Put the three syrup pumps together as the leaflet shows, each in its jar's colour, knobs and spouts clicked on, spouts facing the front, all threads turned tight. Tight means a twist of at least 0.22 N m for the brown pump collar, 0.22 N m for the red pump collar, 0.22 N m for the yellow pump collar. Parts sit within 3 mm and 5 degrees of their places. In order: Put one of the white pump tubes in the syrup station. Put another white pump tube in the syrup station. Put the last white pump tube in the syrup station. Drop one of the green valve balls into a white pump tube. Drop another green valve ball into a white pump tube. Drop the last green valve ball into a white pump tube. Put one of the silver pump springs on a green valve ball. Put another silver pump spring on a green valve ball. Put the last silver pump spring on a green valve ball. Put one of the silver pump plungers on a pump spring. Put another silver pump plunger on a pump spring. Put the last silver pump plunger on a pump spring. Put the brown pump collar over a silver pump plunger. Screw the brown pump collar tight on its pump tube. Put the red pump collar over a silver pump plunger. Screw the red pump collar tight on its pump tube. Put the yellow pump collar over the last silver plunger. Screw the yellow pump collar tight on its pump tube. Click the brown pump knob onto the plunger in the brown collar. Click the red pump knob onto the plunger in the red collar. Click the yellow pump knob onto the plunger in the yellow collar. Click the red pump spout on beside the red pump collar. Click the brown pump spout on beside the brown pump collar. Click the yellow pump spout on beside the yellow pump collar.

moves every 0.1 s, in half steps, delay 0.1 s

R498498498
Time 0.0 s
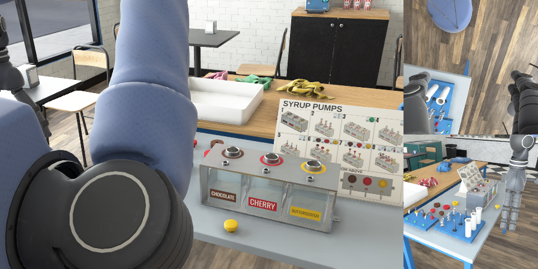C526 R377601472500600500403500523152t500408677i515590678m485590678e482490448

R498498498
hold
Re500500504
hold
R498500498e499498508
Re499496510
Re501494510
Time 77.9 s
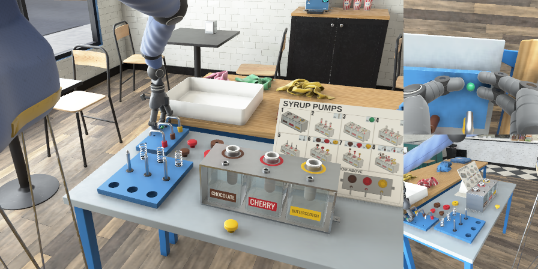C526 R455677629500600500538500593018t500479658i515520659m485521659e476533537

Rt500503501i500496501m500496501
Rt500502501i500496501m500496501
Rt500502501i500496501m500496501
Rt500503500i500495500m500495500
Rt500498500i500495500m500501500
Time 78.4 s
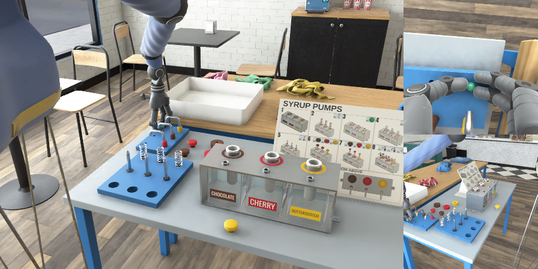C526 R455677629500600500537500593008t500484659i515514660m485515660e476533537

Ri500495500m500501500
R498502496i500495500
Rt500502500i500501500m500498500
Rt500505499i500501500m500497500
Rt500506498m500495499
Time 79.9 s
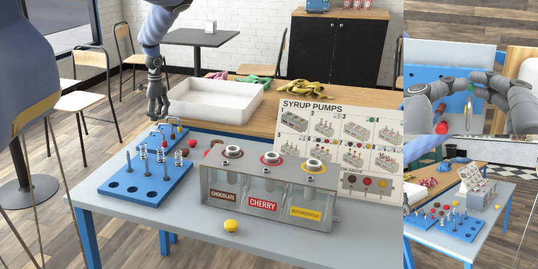C526 R453661629500600501537499593002t500486658i515506658m485514660e485520538

R500390494
R499390492e526436500
R501390490e522436502
R497390488e520434500
R499398484
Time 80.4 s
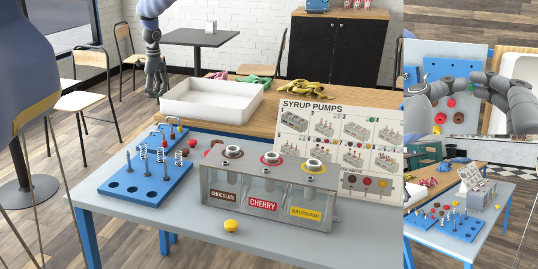C526 R453632628500600501537499593002t500486658i515506658m485514660e497501536

R500408480
R502430474
R501452468
R503478460
R504496450e531496484
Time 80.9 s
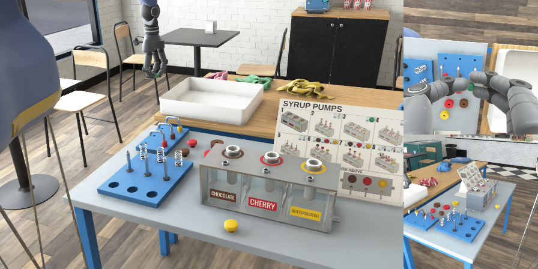C526 R454614621500600501537499593002t500486658i515506658m485514660e506491531

R507506431
R507508413
R512510401
R512510395e563508455
R512512393498502500500e559504453
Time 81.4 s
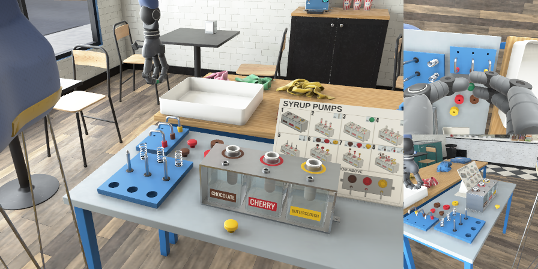C526 R457616600500600501537499593002t500486658i515506658m485514660e523491520

R514512393e557508453
R520514394e562512443
R526514396e560512443
R532512399e558510441
R538514401e559512433
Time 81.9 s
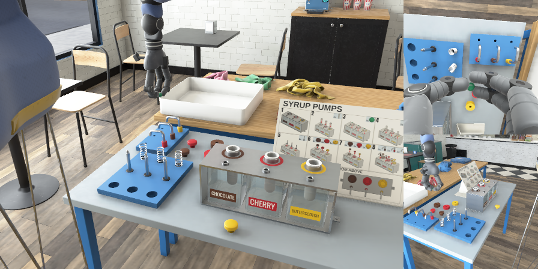C526 R462620571500600501538499593002t500486658i515506658m485514660e539493505

R547510406e561508429
R553514408e560508423
R559514411e560512417
R566506419e559500411
R570514420
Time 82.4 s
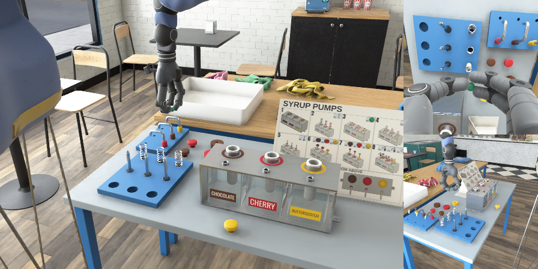C526 R477624546500600501538499593002t500486658i515506658m485514660e556494483

R574512426
R579512432
R583512435t500504499i500499500m500493497e544502400
R583512435e540494401
R583510435
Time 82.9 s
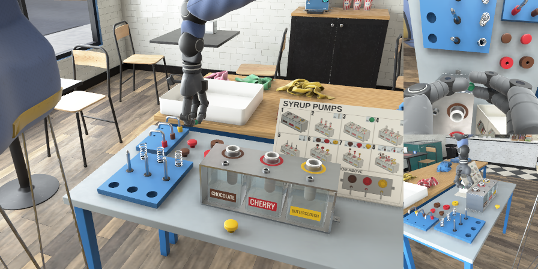C526 R499628528500600500538500593002t500486658i515506658m485514660e568495457

R583508435
R581512437
R570516446e518500418
R555522458
R530526476
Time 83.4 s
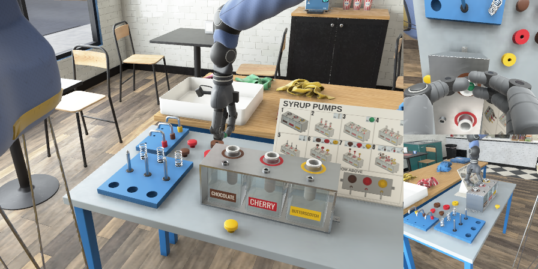C526 R520633512500600500538500593001t500486659i515505658m485514660e574495433

R509528489
R500516498
hold
hold
hold
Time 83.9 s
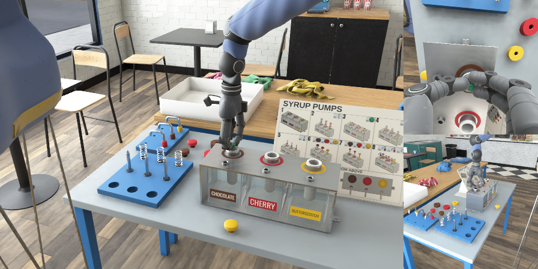C526 R523638510500600500538500592001t500486659i515505658m485514660e574497432

hold
hold
R496496500
hold
hold
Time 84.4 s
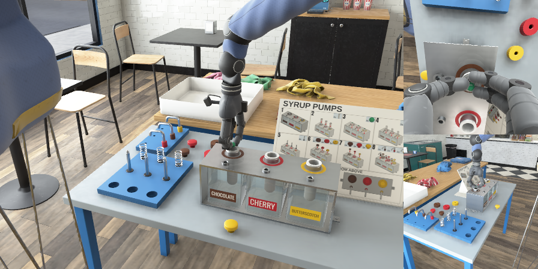C526 R523637510500600500538500592001t500486659i515505658m485514660e574497432

hold
Rt500502501i500503503m500495500
Rt500486513i500520516m500512513
Rt500456522i500552524m500542522
Rt500437517i500570517m500567516
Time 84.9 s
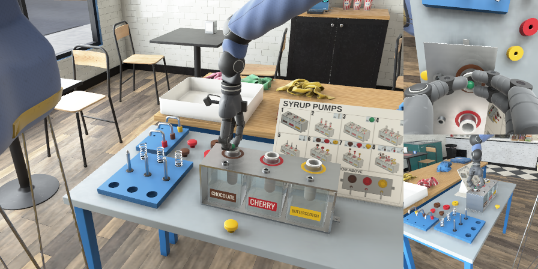C526 R523636510500600500538500592025t500476670i515524674m485523672e574496432

Rt500440509i500560505m500557510
Rt500462496i500533497m500535497
R495504490t500464493i500516496m500518495
Rt500462490i500509498
Rt500460487i500506498
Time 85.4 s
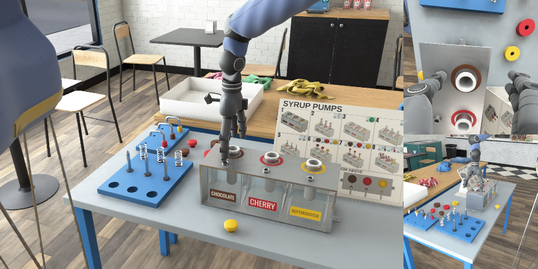C526 R524637513500600500538499593129t500436685i515588679m485588679e574496433

Rt500459485i500503499
Rt500456484
Rt500452481
Rt500450479
R490498475t500479490i500492500m500491500
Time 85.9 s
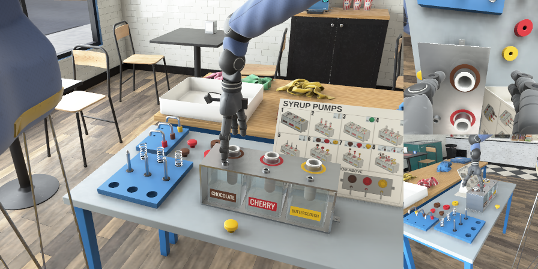C526 R524637513501600502538498593134t500433683i515590678m485590678e574496433

R488486473496498502500t500488493i500488500m500488500
R486476479496490502500t500492495i500489500m500489500
R484466503500480500500t500504499i500489500m500489500
R476470522500474500500t500508500i500489500m500489500
R467480535500468500500t500507500i500489500m500489500
